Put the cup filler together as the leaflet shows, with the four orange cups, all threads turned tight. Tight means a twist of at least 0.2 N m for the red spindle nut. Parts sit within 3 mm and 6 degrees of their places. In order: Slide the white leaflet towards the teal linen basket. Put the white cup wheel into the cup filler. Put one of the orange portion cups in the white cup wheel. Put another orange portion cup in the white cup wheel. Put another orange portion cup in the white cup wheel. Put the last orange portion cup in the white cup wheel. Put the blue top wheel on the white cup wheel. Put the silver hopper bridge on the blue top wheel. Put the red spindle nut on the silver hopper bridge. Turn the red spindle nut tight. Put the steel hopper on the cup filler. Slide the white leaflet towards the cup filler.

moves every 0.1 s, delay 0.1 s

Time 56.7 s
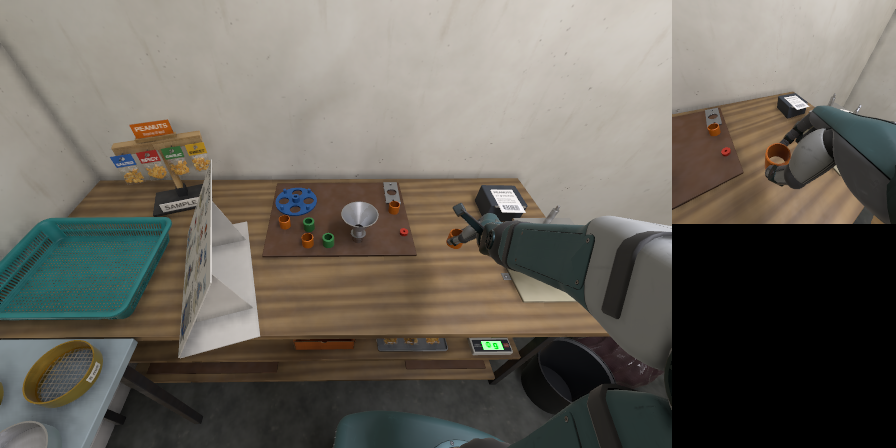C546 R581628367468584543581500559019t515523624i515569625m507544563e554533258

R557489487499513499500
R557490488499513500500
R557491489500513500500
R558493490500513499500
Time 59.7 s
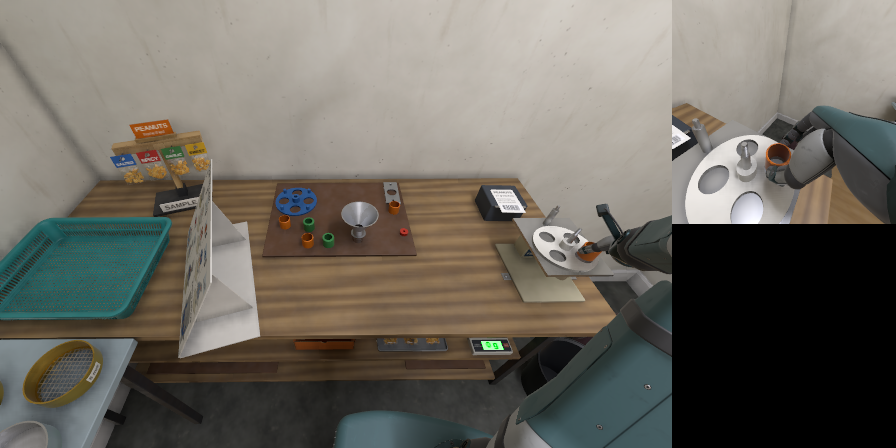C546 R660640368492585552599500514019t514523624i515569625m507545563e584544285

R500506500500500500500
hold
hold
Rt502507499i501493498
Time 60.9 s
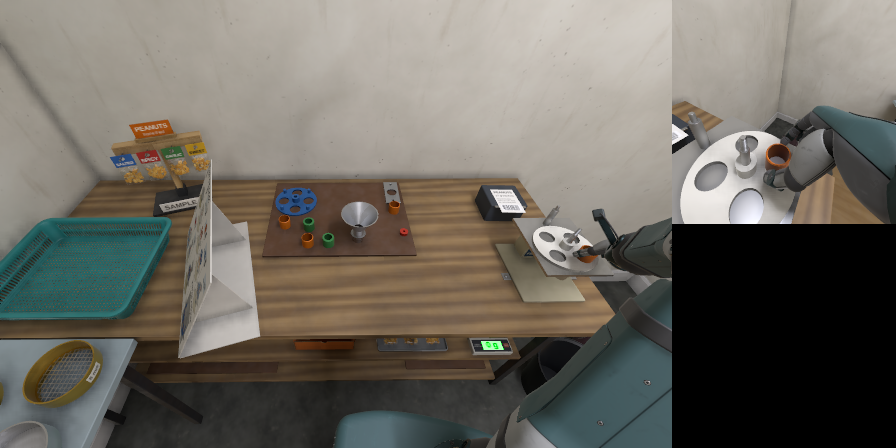C546 R660642368492585552599500514028t515517624i515577626m507544568e585545286

R499492497m500500505
R498484495
R491480495
R481480496500498500500t500497500i500503500
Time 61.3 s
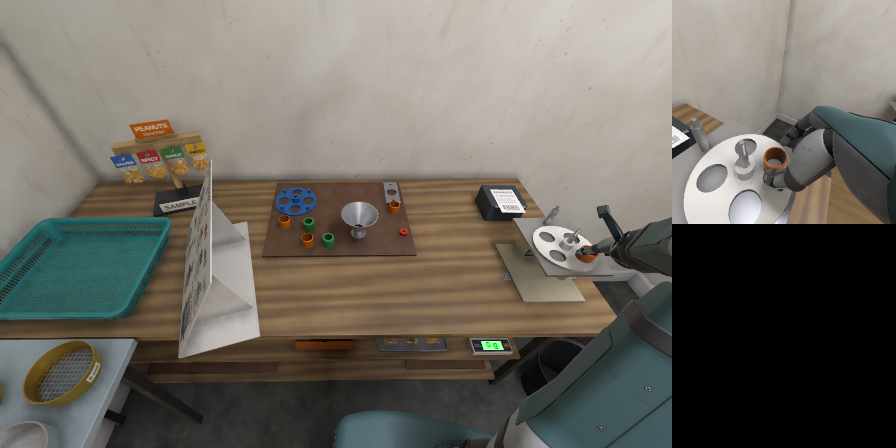C546 R659637366492585553599500514028t515517624i515577626m507543574e582543283

R469481497499495499500
R460482497498492498500
R452483499496489497500
R448486501495486496500
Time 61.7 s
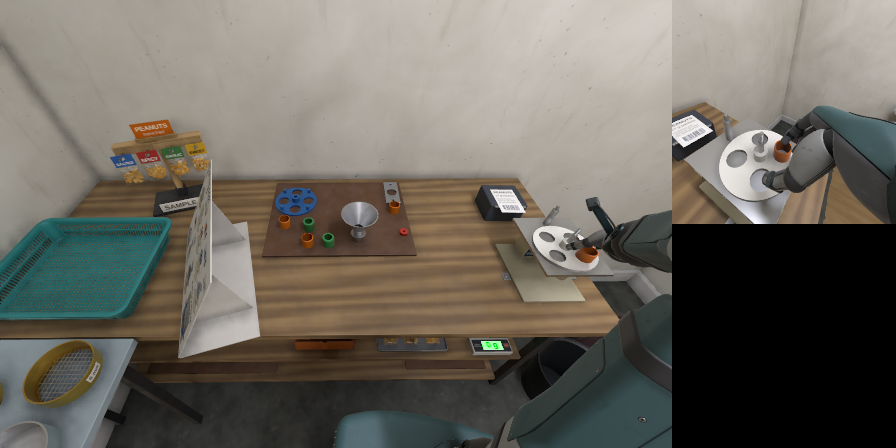C546 R646630365490586550598498522032t515514624i515580626m507543574e575538277

R446489504494484495500
R447491505494483495500
R450493506494483495500
R452495507494483494500
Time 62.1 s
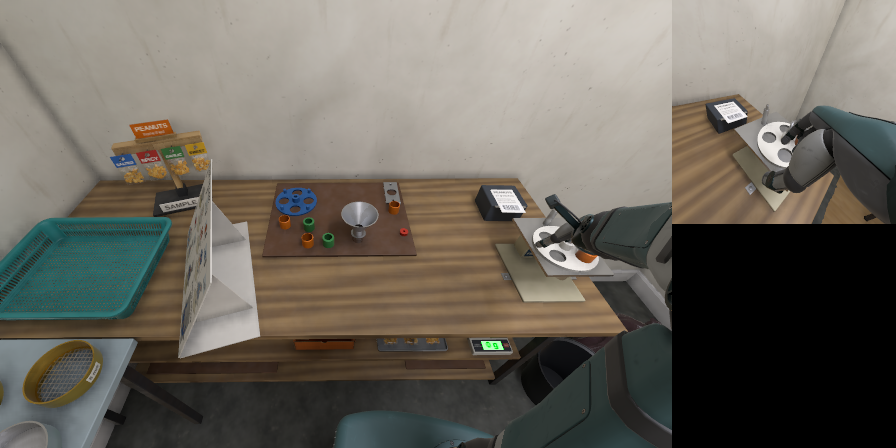C546 R624626365487591540590493544032t515514624i515580626m507543574e564534269

R454498508494482494500
R456500509495482494500
R458501510495483494500
R459502511496483494500
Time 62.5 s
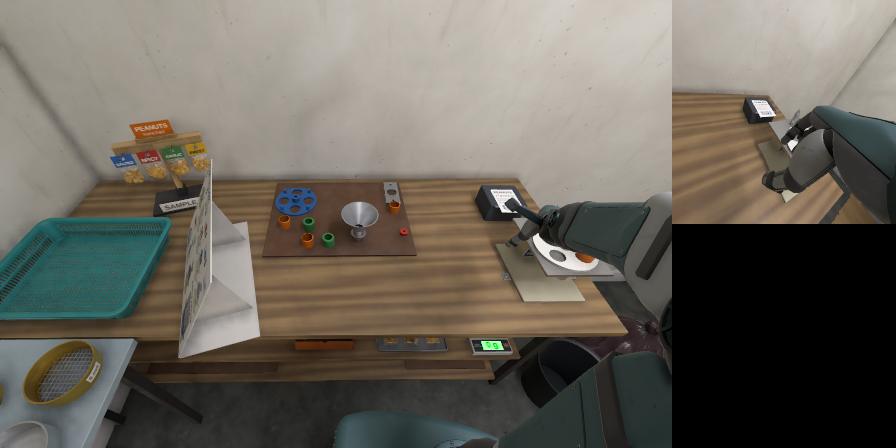C546 R606625367487595530575490565032t515514624i515580626m507543574e558533264

R460503511496483494500
R462504512496483493500
R463505513496482493500
R463506513496483493500
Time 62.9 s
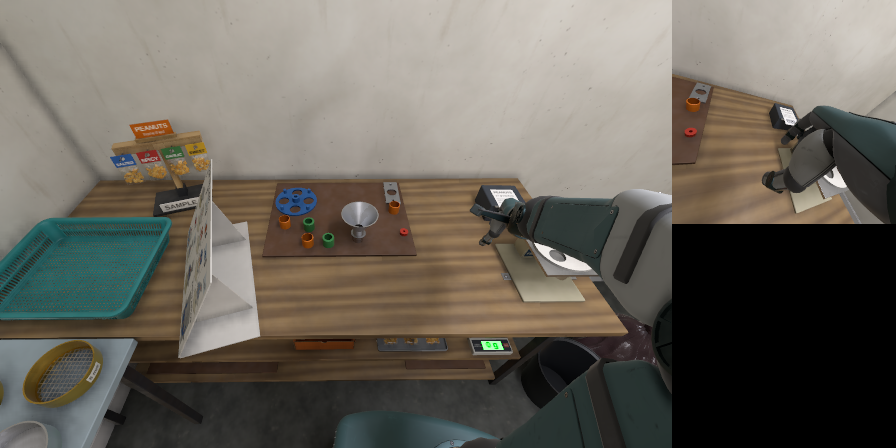C546 R591626370491597521555487583032t515514624i515580626m507543574e556533263

R463506513497483493500
R463505513497483493500
R463503512498483493500
R463502511498483493500
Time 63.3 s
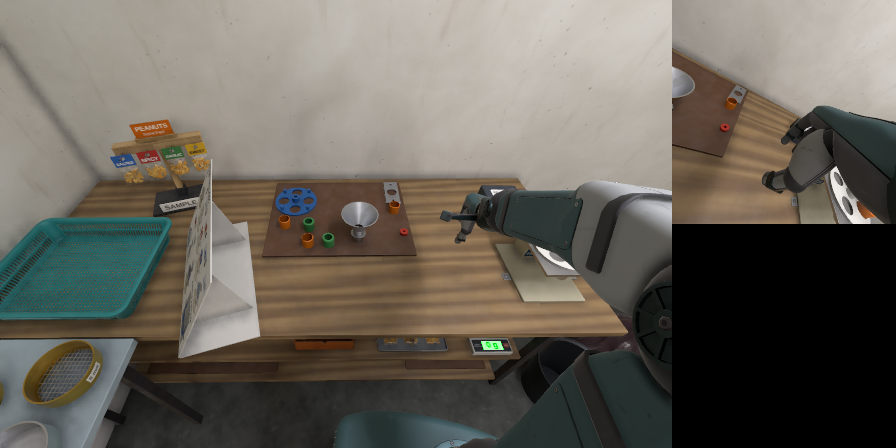C546 R576629375497599515531487594032t515514624i515580626m507543574e556533266

R462500511498483493500
R462500510498483493500
R462502509498483493500
R461502509499483493500
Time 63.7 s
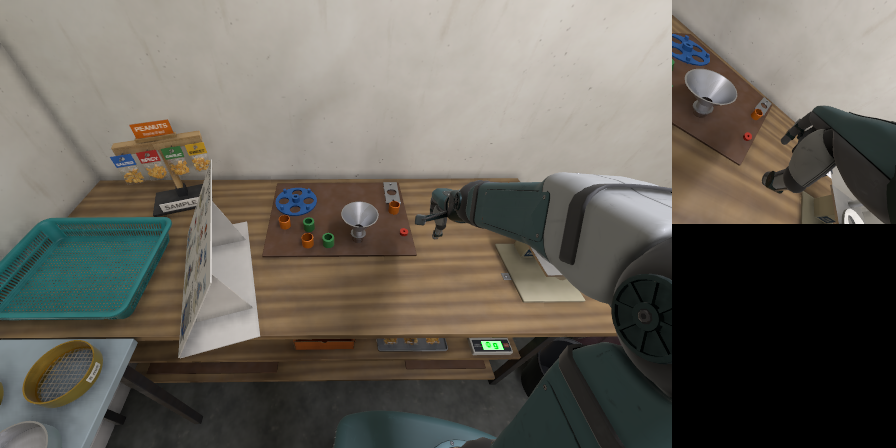C546 R562629379505599512505488599032t515514624i515580626m507543574e555534269

R461504510499483493500
R461505510499483493500
R460507510500483492500
R459509509500482493500
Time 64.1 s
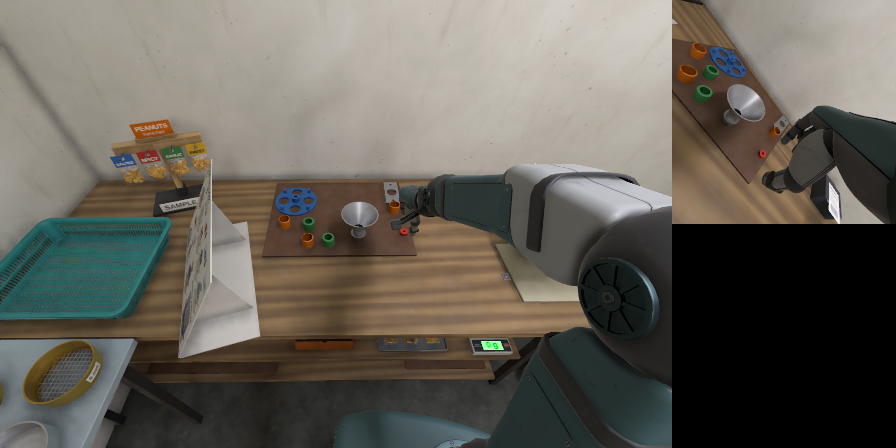C546 R546631383513598513479490597032t515514624i515580626m507543574e553535273

R458511509500483493500
R457512510500483493500
R456514511501483493500
R454516511501482493500
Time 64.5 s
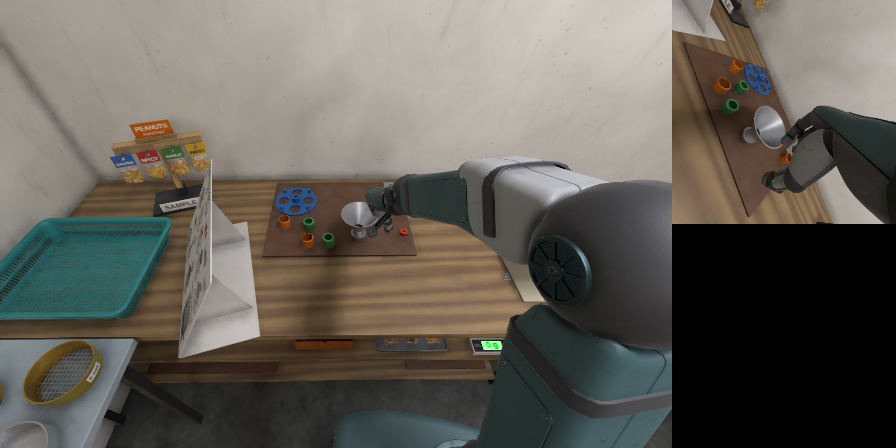C546 R527636388521596518451494587032t515514624i515580626m507543574e548537283

R452519512501482493500
R451520513501483494500
R450522513502485495500
R449523513502486496500
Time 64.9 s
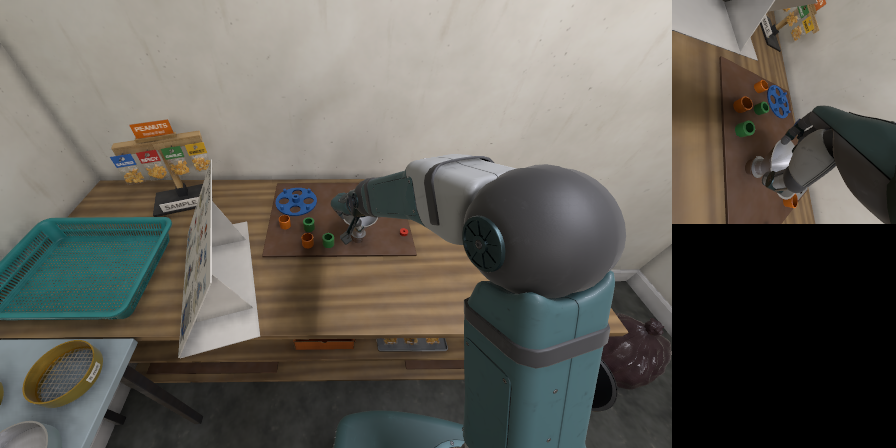C546 R510644392525594524433499574032t515514624i515580626m507543574e542541291

R450524514501489498500
R452525514500492499500
R457523512500494500500
R462521510501495501500
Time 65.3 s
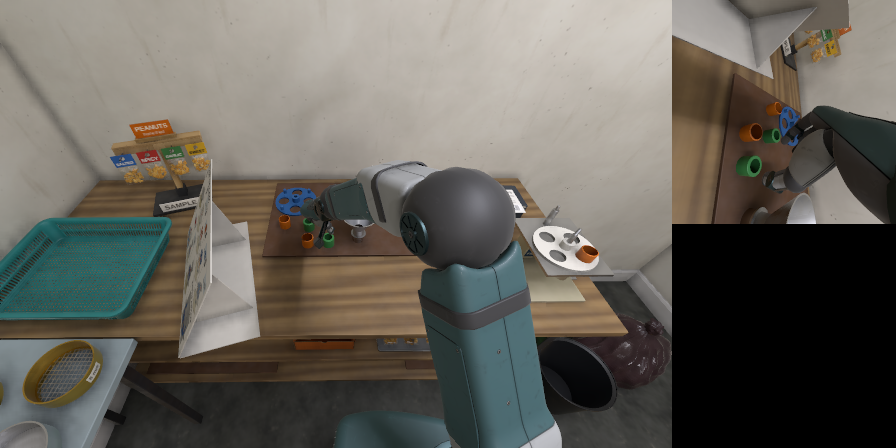C546 R490654398524593528422501563032t515514624i515580626m507543574e533550302

R471517508501496501500
R480514506
R489508503
hold
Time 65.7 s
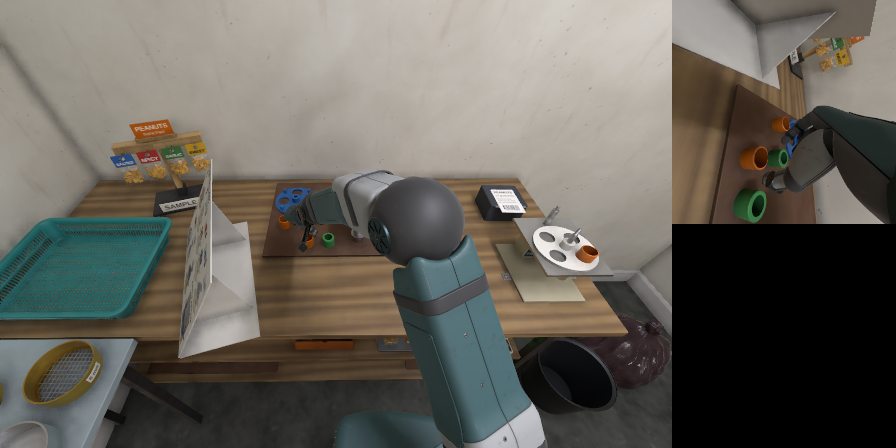C546 R479661401522593530419500559032t515514624i515580626m507543574e526557308

R499500499500500500500
hold
R500500500
hold
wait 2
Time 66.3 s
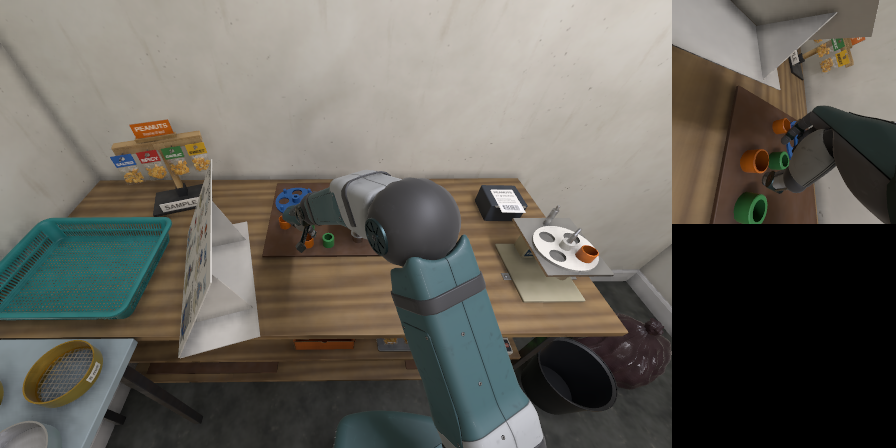C546 R479661401522593530419500559032t515514624i515580626m507543574e525558309

R501499499
hold
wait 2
R501507501
R502515502
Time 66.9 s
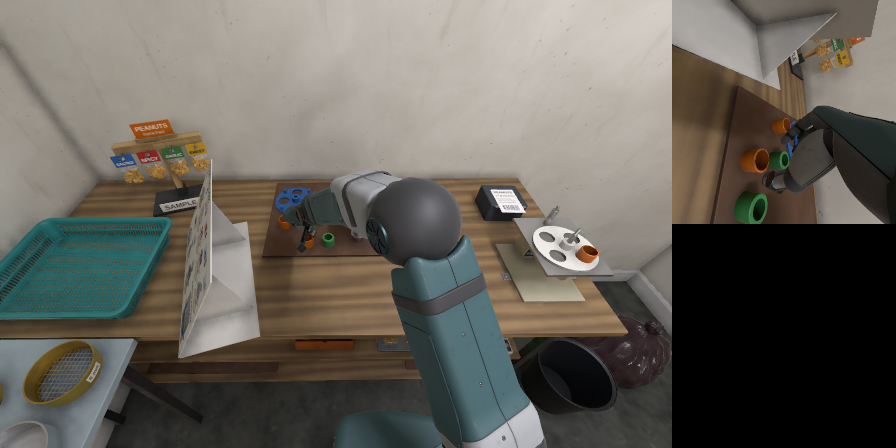C546 R479661401522593530419500559032t515514624i515580626m507543574e525558309

R502520502
R502520502t500501500i500499500
R502518502t500505500i500495500
R502515502500501500500t500503500i500497500
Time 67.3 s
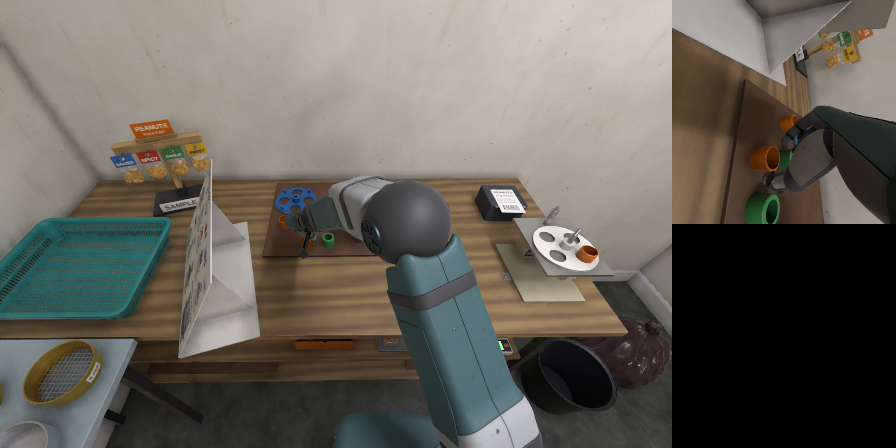C546 R480668402522593530419500559032t515514624i515580626m507543574e524561312

R501509501t500505500i500496500
Rt501500500i500501500
Rt500499500i500501500
Rt500505500i500495500
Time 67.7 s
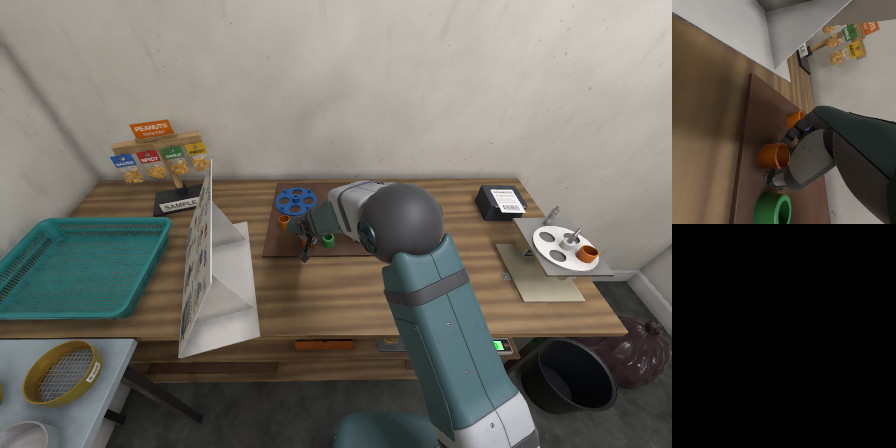C546 R480672403522593530420500560026t515518624i515576626m507543574e523564314

Rt500501500i500496500
Rt500505499i500494499m500500499
Rt500504500i500495500m499500500
Ri500495500
